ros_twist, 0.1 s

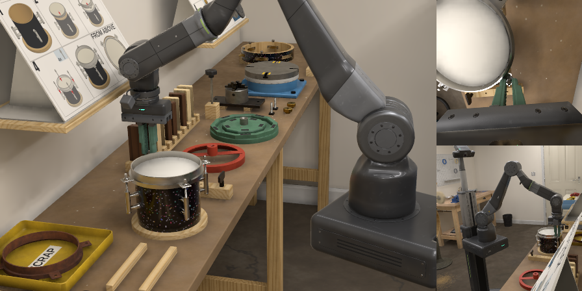R 579 197 994, -1 0 -100, 93 37 0, 10. Base. Camera -594 1350 1618, 60 -72 -36, -78 -63 -3

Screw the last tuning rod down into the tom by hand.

twist: {linear: {x: -0.004, y: 0.001, z: -0.004}, angular: {x: 0.00, y: 0.00, z: 0.00}}
gripper: {position: 0.000}
cmd_vel: {linear: {x: 0.000, y: 0.000}, angular: {z: 0.00}}
